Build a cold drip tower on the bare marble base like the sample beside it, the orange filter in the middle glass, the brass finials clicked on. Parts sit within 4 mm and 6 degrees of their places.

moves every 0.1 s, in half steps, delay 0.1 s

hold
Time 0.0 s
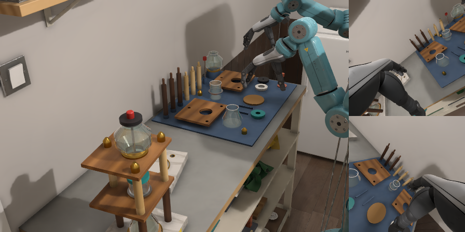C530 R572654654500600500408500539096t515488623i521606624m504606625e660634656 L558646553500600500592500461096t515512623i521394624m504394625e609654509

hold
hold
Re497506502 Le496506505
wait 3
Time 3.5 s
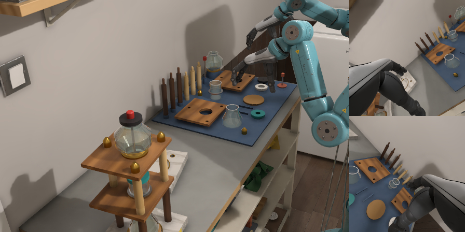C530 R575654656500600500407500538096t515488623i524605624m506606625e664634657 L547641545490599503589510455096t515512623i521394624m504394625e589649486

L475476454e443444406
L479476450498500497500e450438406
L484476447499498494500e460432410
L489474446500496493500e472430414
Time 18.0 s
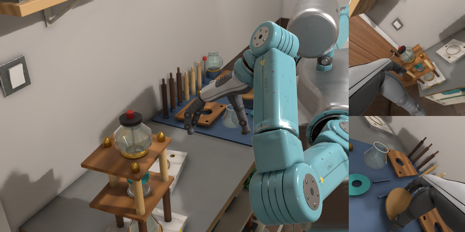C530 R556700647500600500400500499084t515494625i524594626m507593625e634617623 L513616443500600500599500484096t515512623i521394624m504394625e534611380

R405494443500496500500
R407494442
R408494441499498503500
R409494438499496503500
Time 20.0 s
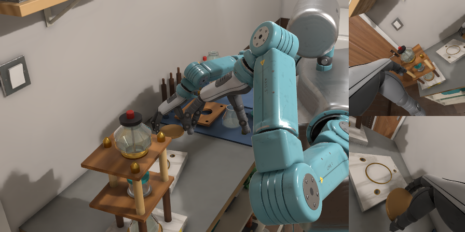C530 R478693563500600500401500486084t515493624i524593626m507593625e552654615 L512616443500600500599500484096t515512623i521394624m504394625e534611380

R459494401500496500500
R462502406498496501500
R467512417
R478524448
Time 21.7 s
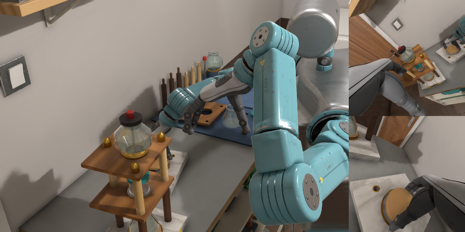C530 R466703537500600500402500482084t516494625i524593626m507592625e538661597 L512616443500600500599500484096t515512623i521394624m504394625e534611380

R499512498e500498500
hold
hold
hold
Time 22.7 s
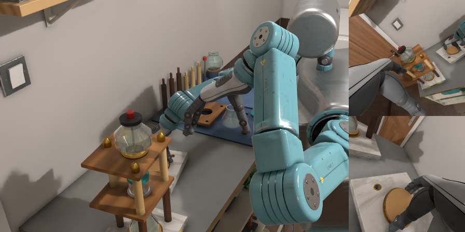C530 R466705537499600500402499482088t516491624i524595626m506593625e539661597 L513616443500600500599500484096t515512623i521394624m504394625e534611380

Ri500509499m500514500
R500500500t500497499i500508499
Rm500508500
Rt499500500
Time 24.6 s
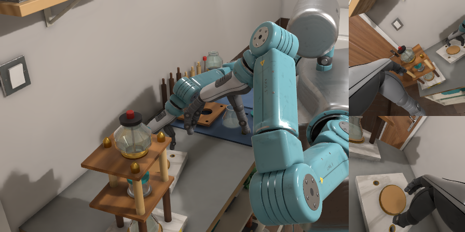C530 R473695544499600500403499476068t515506624i524588625m506590625e543657606 L512616443500600500599500484096t515512623i521394624m504394625e534611380

R580488578501478497500t500508500i500496500m500497500
R580488578501478497500t500500501i500499500
R580488578499478498500t500497500e600456566
R580488578499478498500t500496500e605448558
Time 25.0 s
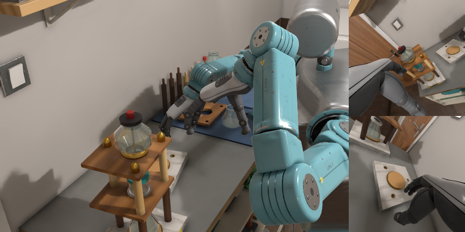C530 R492691562499600500409499459061t515510625i524585625m506587625e568649626 L512616443500600500599500484096t515512623i521394624m504394625e534611380

R580486578499478498500i500501500
R580486578500478500500
R579486576502480499500
R579486576501480497500
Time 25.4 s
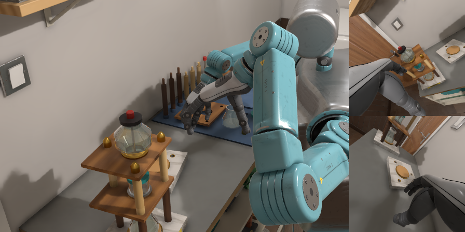C530 R507688577499600500415499447064t515507624i524586625m506587625e585640633 L512616443500600500599500484096t515512623i521394624m504394625e534611380

R579488576499478498500
R578488579499478498500
R578488579501478497500
R576492576500480500500
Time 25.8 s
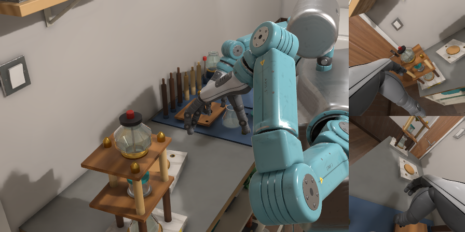C530 R524686593500600500425500434064t515507624i524586625m506587625e607626633 L513616443500600500599500484096t515512623i521394624m504394625e534611380

R570500570500480500500
R555512553500484500500
R529526529
R512528512501496497500
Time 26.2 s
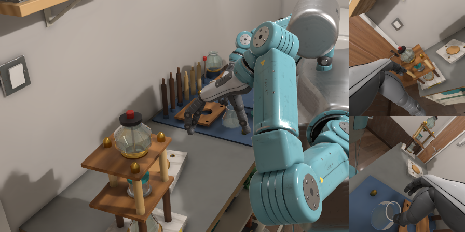C530 R539686608499600500435499424064t515507624i524586625m506587625e621618629 L513616443500600500599500484096t515512623i521394624m504394625e534611380

hold
R500504500
hold
hold
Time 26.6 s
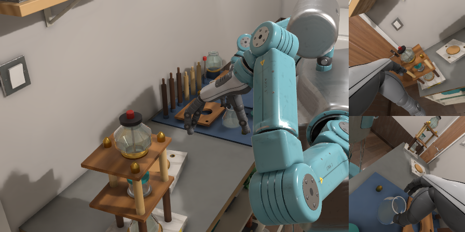C530 R540689609500600500436500424064t515507624i524586625m506587625e620618629 L513616443500600500599500484096t515512623i521394624m504394625e534611380

R497516499t500505500i500494500m500495500
R496530500501500502500
R497532502t500505500m500495500
R498526501t500504500i500495500m500495500
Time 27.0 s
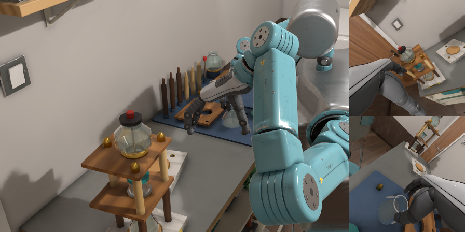C530 R539693609500600500436500424056t515511624i524581625m506583625e619619630 L512616443500600500599500484096t515512623i521394624m504394625e534611380

R500516500t500504500i500495500m500495500
Rt500504500i500495500m500495500
Rt500504500i500495500m500495500
Rt500504500i500495500m500495500
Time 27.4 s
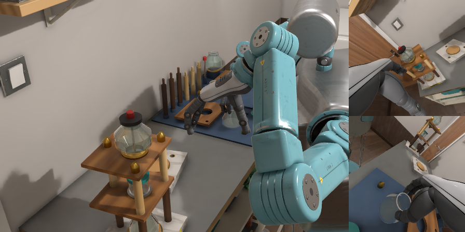C530 R539696609500600500436500424045t515516624i524575625m506576625e618620630 L512616443500600500599500484096t515512623i521394624m504394625e534611380

Rt500499500i500501500m500495500
Ri500501500m500498500
Rt500507499i500497499m500498499
Rt501514498i499493499m500496498
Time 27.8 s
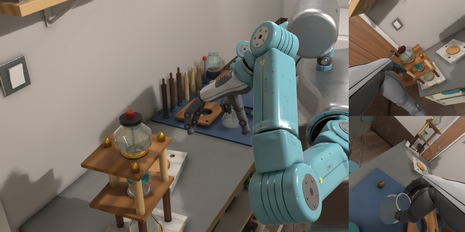C530 R539696609500600500436500424043t515516624i524574625m506574625e618620630 L512616443500600500599500484096t515512623i521394624m504394625e534611380

R500498500t501519497i499491499m500494498
R500482500t501516497m500493498
R495462496t501516497i499491499m500492498
R479450477500502500500
R458448458
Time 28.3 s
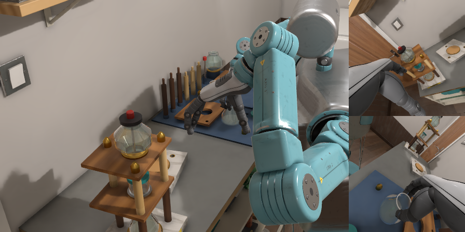C530 R538691608500600500435500424041t515518624i524574626m506573625e619619630 L513616443500600500599500484096t515512623i521394624m504394625e534611380

R438462439500504500500
R426478428500506500500
R423486423500506500500
R420488422498506501500
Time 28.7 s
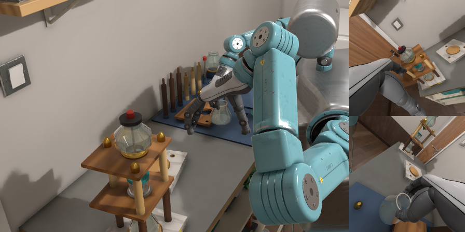C530 R525684595500600501433501426041t515518624i524573626m506573625e609625633 L512616443500600500599500484096t515512623i521394624m504394625e534611380

R420488422498506501500e398558501
R422488421500506500500
R422486421500506500500
R423488423498506501500
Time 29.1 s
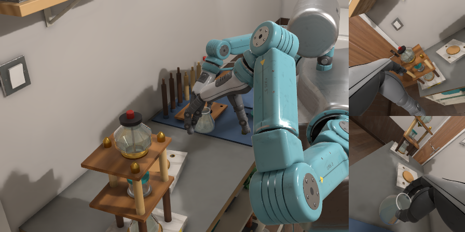C530 R508681578500600501430501428041t515518624i524573626m506573625e587637633 L513616443500600500599500484096t515512623i521394624m504394625e534611380

R421488424499506503500
R423488423
R422488421500504500500
R422488421500506500500e404504441
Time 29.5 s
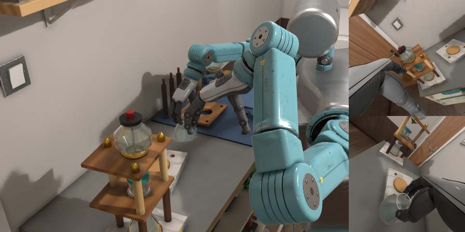C530 R491679562500600500428500431041t515518624i524573626m506573625e564645625 L512616443500600500599500484096t515512623i521394624m504394625e534611380

R422488421501506502500
R423488423499506503500
R428496427498504501500
R436506436498504501500
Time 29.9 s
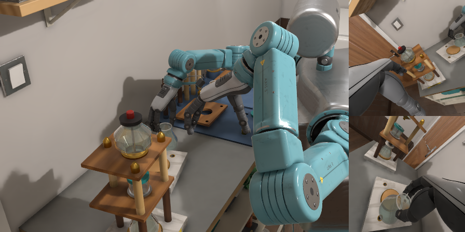C530 R474677545500600500425500434041t515518624i524573626m506573625e544645611 L512616443500600500599500484096t515512623i521394624m504394625e534611380

R459522459
R480530482501502502500
R493522497
hold
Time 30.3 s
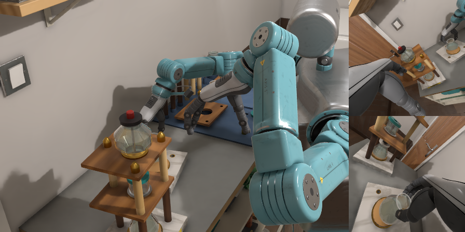C530 R466681537500600501423501436041t515518624i524573626m506573625e536647601 L512616443500600500599500484096t515512623i521394624m504394625e534611380

hold
hold
R504510500
R506522499
R503526498
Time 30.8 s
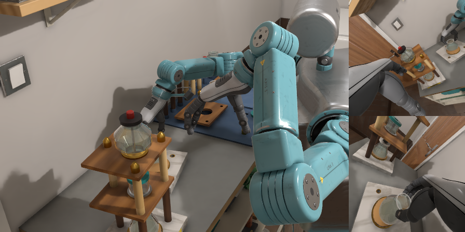C530 R467683537500600501423501436041t515518624i524573626m506573625e537649601 L512616443500600500599500484096t515512623i521394624m504394625e534611380

R500524500
R500520500
R500514500
R500506500
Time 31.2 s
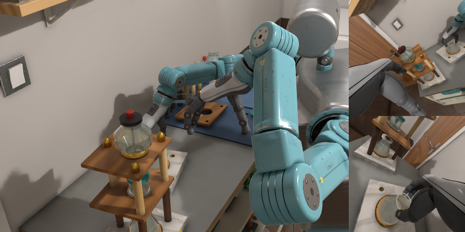C530 R467688537500600501423501436041t515518624i524573626m506573625e537651601 L512616443500600500599500484096t515512623i521394624m504394625e534611380

R500502500
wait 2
Rt501508499i500496499m500496499
Rt501500500i500499500m500499500
Rt500499500i500501500m500501500
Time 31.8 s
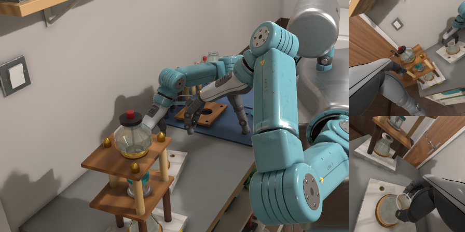C530 R467688537500600501423500436041t515517624i524574626m506573625e537651601 L512616443500600500599500484096t515512623i521394624m504394625e534611380

Rt500499500i500502500m500502500
R500500500t500499500i500503500m500503500
Rt500498500i500503500m500503500
Rt500494500i500507500m500507500
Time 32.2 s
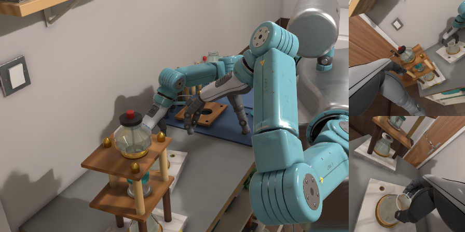C530 R467689537500600501423500436045t515515624i524576626m506576625e537651601 L512616443500600500599500484096t515512623i521394624m504394625e534611380

Rt500496500
Rt500498500
hold
R500490500
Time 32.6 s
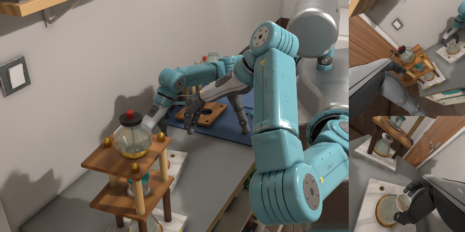C530 R467689537500600501423500436056t515511624i524582626m507582625e537651601 L512616443500600500599500484096t515512623i521394624m504394625e534611380

R500470500
R511458514t500495500i500505500m500505500
R531456540t500492500i500508500m500508500e526476543
R551472565500502500500e548482564
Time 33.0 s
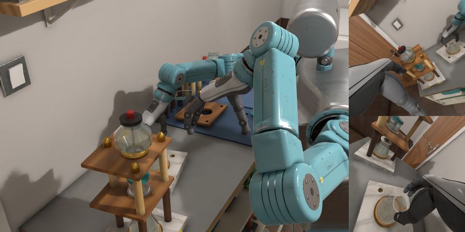C530 R469682539500600501423500436061t515509624i524585626m507585625e539647605 L512616443500600500599500484096t515512623i521394624m504394625e534611380

R562492579500504500500e567492572
R567508584
R566510586499502498500
R568512585499502498500
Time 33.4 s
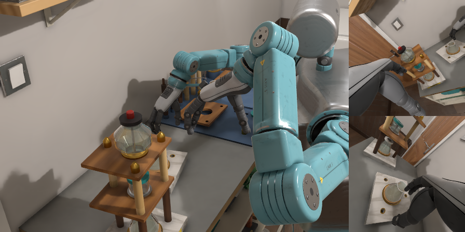C530 R482681556499600500422500437072t515503624i524590626m507590625e555646620 L512616443500600500599500484096t515512623i521394624m504394625e534611380

R568512585500504500500
R568512585
R566512586501502497500
R566512586501504497500
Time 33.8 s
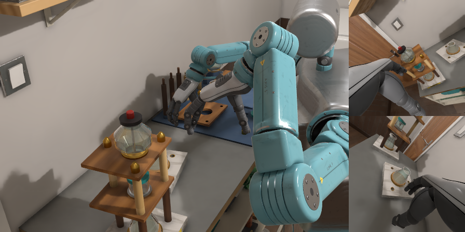C530 R497683574499600500421499439072t515503624i524590626m507590625e577642631 L513616443500600500599500484096t515512623i521394624m504394625e534611380

R567512584
R568512585500502500500
R566510586500502500500
R566510586499504498500
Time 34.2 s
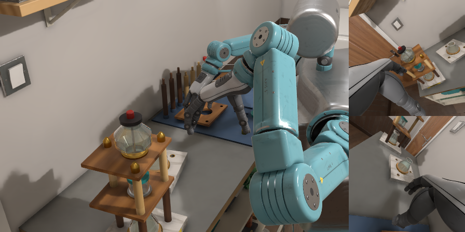C530 R511686593499600500419500441072t515503624i524590626m507590625e599632634 L512616443500600500599500484096t515512623i521394624m504394625e534611380

R566512586
R566512586500502500500
R568512585502502499500e565462484
R568512585502504499500
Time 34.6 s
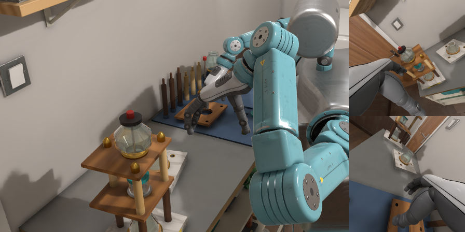C530 R523688609499600500418499442072t515503624i524590626m507590625e611623633 L512616443500600500599500484096t515512623i521394624m504394625e534611380

R566512586
R566512586500502500500
R567512584500502500500
R568512585502502499500
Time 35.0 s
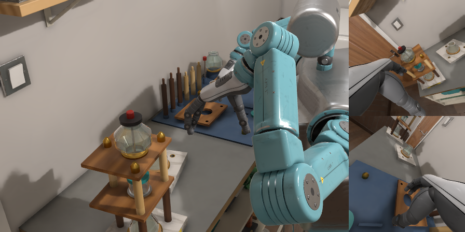C530 R538690628499600500417499444072t515503624i524590626m507590625e622618629 L512616443500600500599500484096t515512623i521394624m504394625e534611380

R566512586501504497500
R566512586
R568510585500502500500
R568510585502502499500
